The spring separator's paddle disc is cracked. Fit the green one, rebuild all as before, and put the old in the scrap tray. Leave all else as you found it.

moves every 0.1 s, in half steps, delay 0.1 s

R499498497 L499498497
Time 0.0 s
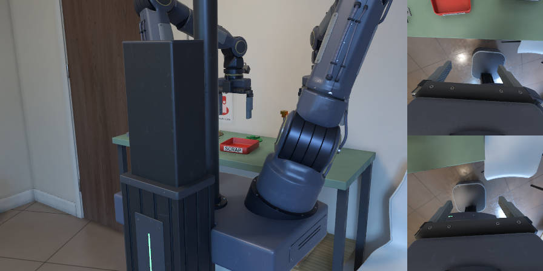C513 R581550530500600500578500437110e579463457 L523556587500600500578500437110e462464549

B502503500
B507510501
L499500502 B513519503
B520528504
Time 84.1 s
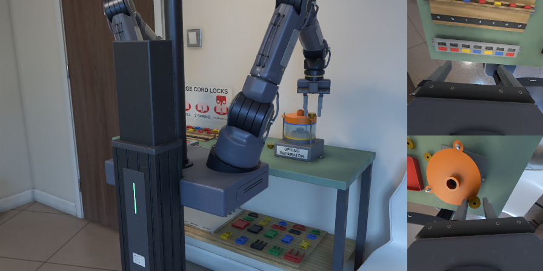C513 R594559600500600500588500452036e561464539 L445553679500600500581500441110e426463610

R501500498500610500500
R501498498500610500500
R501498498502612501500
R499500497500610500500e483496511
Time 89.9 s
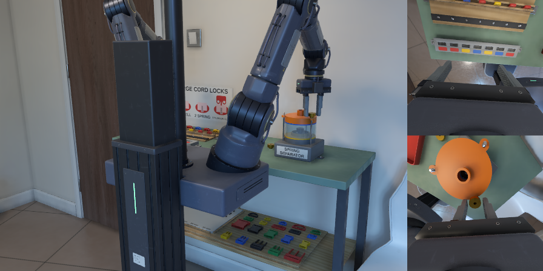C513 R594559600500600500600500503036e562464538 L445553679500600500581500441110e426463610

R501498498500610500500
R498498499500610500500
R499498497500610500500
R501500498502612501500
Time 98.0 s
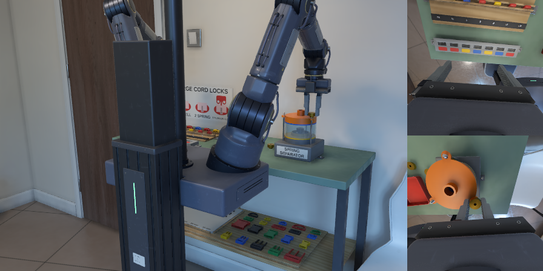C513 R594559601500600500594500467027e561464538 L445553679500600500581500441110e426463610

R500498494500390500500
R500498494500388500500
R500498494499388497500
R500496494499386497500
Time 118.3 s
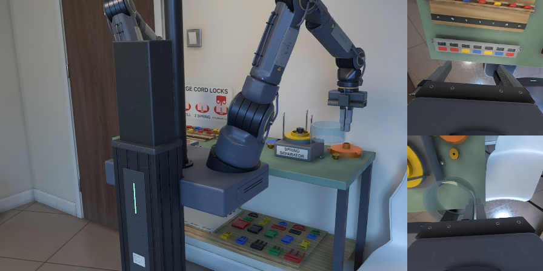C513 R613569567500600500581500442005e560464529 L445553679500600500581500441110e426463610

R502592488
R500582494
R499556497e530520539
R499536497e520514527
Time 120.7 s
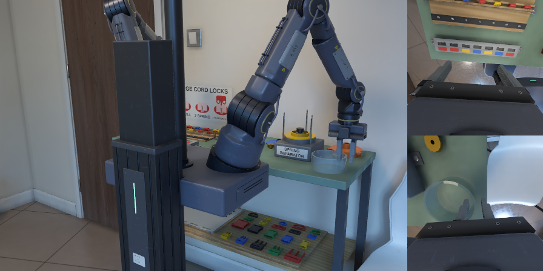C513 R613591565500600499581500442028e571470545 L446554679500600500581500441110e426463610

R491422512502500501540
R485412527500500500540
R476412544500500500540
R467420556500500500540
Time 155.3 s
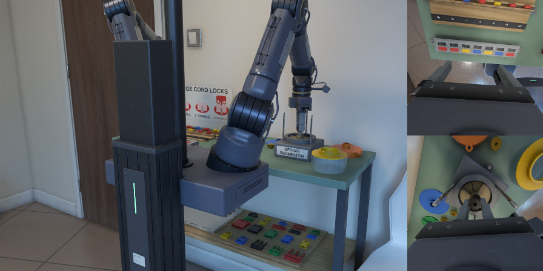C513 R587576615500600500512500401026e562468558 L445554679500600500581500441110e426463610

R500498496500388500500
R500498496500388500500
R500498496500386500500
R500498496500386500500
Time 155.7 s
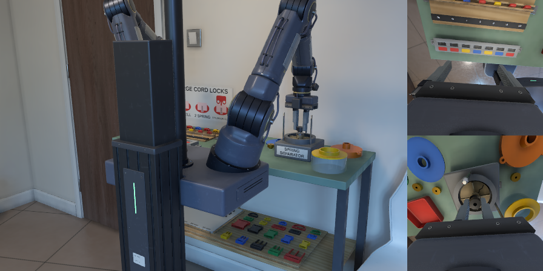C513 R587576615500600500581500442026e567470555 L445554679500600500581500441110e426463610

R500496496500388500500
R500496496500390500500
R500496496500388500500
R500496496500388500500
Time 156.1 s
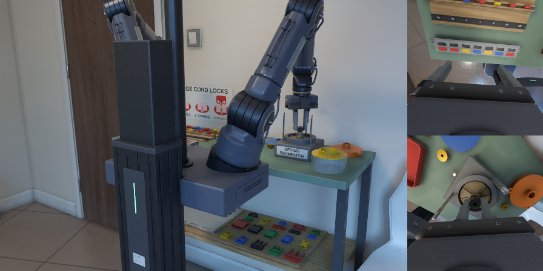C513 R587575615500600500598500522026e571471552 L445554679500600500581500441110e426463610

R500496496501390498500
R500496496501388498500
R500496496500388500500
R500496496500388500500
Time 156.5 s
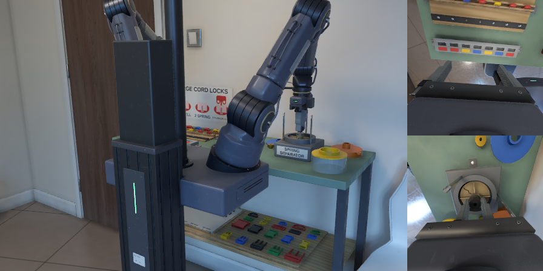C513 R587575615500600500549500587026e576473550 L445554679500600500581500441110e426463610

R501498496500390500500
R500498496500390500500
R500496496500388500500
R501496496500390500500
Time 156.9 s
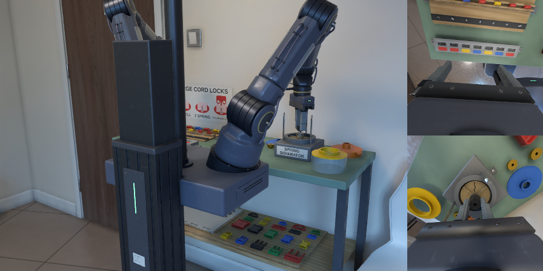C513 R587575614500600500467500595026e580475547 L445554679500600500581500441110e426463610

R499498497500396500500
R499500497500438500500
R499498497500478500500
hold
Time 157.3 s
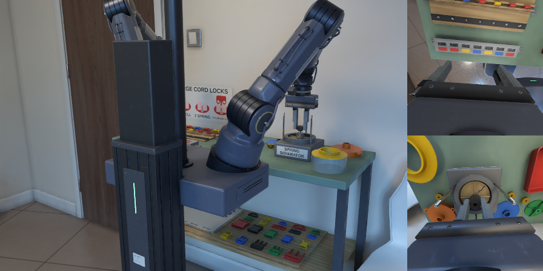C513 R587575614500600500414500551026e583478546 L445554679500600500581500441110e426463610

hold
R499472497500518500500
R498446499500538500500
R484436513500566500500
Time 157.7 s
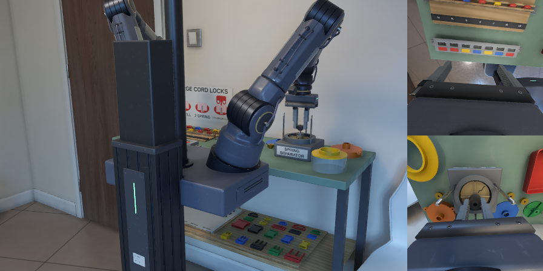C513 R587572614500600500417500556026e582477545 L446554679500600500581500441110e426463610

R468444528500590500500
R451458543500602500500
R440474554500604500500
R431492561500602500500
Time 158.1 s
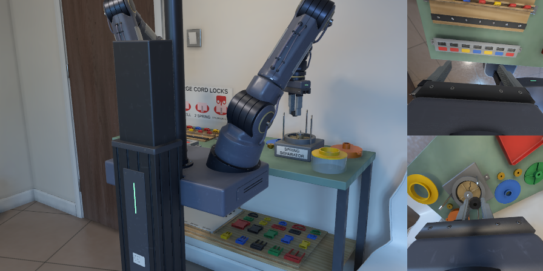C513 R581561620500600500465500593026e576473547 L445554679500600500581500441110e426463610

R427506566500598500500
R424518569500594500500
R427526566502588501500
R428534564502586501500
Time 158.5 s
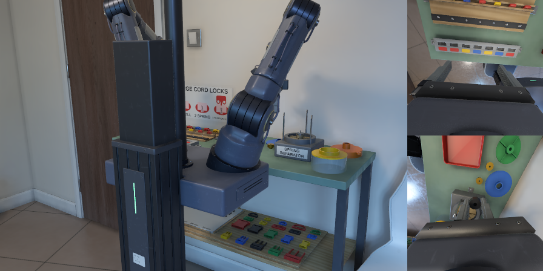C513 R565562635500600499537500593026e570474562 L445554679500600500581500441110e426463610

R428540564502586501500
R433544562502584501500
R436548559502586501500
R438556555500592500500
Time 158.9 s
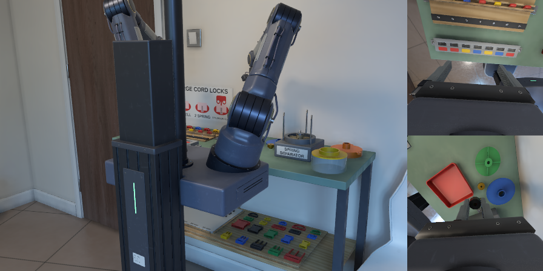C513 R550570650500600500586500551026e560478579 L445554679500600500581500441110e426463610

R442560550500596500500
R450566545502600501500
R463566535502596501500
R478562517502578501500
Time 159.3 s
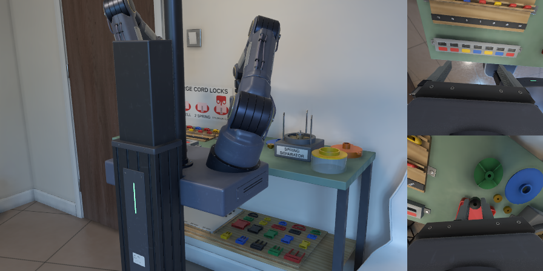C513 R537584661500600500598500481026e547486594 L445554679500600500581500441110e426463610

R492556503502554501500
R501542496500526500500
R503528497500508500500
R501514498
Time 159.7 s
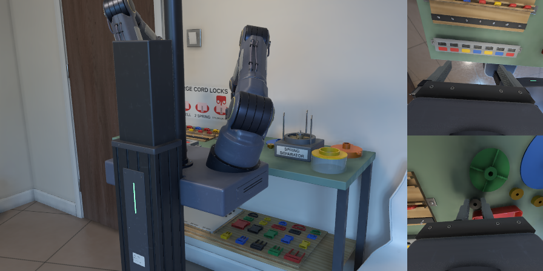C513 R534597664500600500582500442026e541492600 L445554679500600500581500441110e426463610

hold
hold
R500500496500500500516
hold
hold
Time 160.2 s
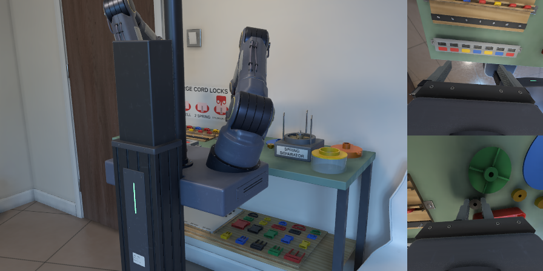C513 R534598664500600500581500442026e541493601 L445554679500600500581500441110e426463610

R501500498
hold
hold
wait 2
R501472498
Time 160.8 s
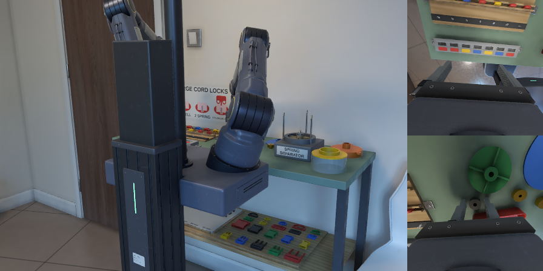C513 R534599664500600500581500442042e541493601 L445554679500600500581500441110e426463610

R504444495500500500503
R518426481
R536428463
R553432447
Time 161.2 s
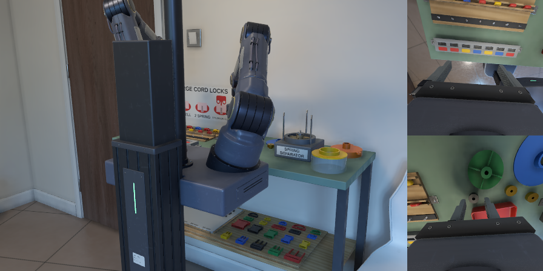C513 R536589663500600500581500442045e542488597 L445554679500600500581500441110e426463610

R559446441
R567456438500500500500
R568462434
R569466432
